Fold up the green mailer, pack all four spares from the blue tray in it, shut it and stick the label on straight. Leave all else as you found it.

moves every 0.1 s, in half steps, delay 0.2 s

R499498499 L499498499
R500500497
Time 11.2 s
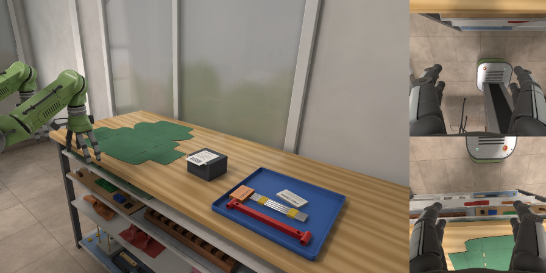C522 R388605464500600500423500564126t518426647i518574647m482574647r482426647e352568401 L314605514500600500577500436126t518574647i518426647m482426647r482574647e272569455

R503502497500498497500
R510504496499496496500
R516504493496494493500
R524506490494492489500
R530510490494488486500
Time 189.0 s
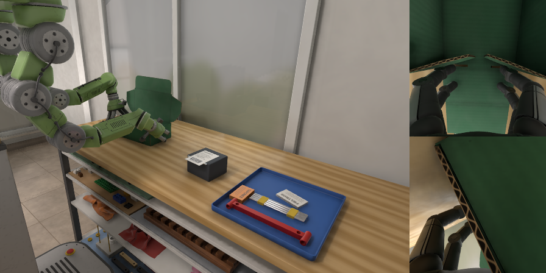C522 R448620561527554580429456554010t518485643i518511641m482524645r482501645e382583450 L381624598520597488447500415080t519548647i518452647m482452647r482548647e326573542

Rm501478492r501522485 L544504473511500517500i500498500
Ri501499500m501478492r501522485 L527502482506500511500
Ri501499500m501478492r501522485 Li500498500
Ri501499500m501478492r501522485 L499500499500500500500i500498500m500501500
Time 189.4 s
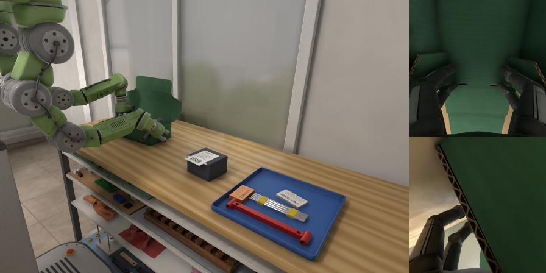C522 R448620561527554580429456554010t518485643i518511640m482524645r482502645e382583450 L391625592507600496447500415079t519548647i518453646m482452647r482548647e333572540

Ri501499500m501478492r501522485 Li500497500
Ri501501500m501481493r501520486
Rt500499500i501503501m501484495r501518488 L501504499503500503500
Rt500498501i501505502m501486496r501516490 L503508497504500507500i500498500
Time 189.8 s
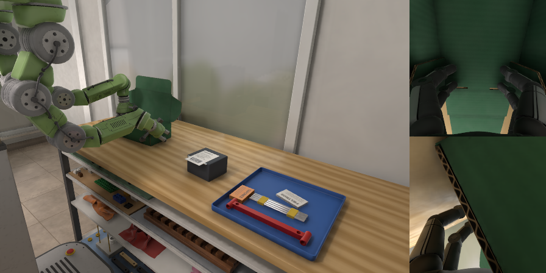C522 R447620561527554580429456554010t518485643i518511641m482524645r482502645e382583450 L391625592506600496447500415080t519548647i518452646m482452647r482548647e334572540

Rt500497501i501505502m501487496r501515491 L501510496504500507500
R499500499t500496502i501506502m501490498r501512493 L501512496504500507500t499501500
R497500497504494507500t500497501i500510503m500494499r500508496
R497502494507490513500t500498500i500508502m500493498
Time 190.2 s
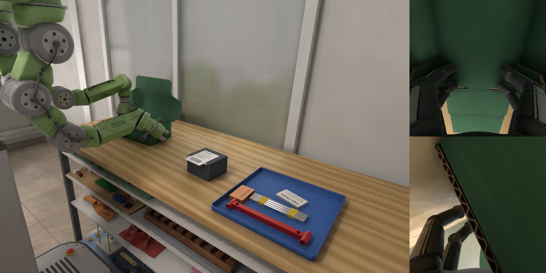C522 R447620561527554580429456554017t518483644i518515642m482524645r482501645e382583450 L391625592502600499447500415080t519548647i518452647m482452647r482548646e335572540

R497504492508486517500t500501499i500503500m500492497r500510494 L500510497
R496504493507488516500t500502499i500498499m500490497r500513493 Lr500499501
Lt501500500i500497500
R497506494i500498500 Lr500498501
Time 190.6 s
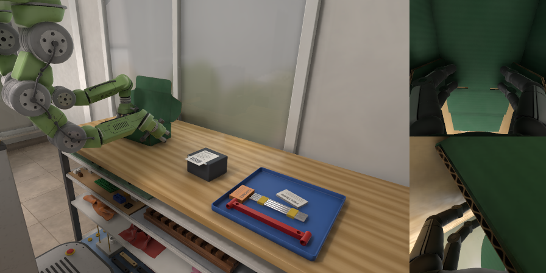C522 R447619560519553583430449549028t518480645i518524645m482524646r482499646e383583451 L392625592500600500446500416080t518548647i518453647m482452647r482549646e336571540

Ri500499500
R500500500500500500500 L500500500500500500500
Lt500499500i500496500
L500500500r500498501
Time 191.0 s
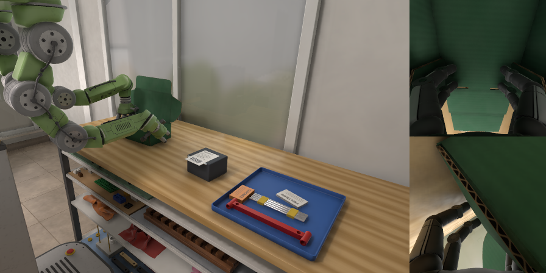C522 R447619560516553584431446548027t518480645i518522644m482524646r482499646e384583452 L392625592500600500446500416080t519548647i518453647m482453647r482549646e336571540

hold
hold
R493500496504494501500 L497508497
R492498494507490504500 L496514499
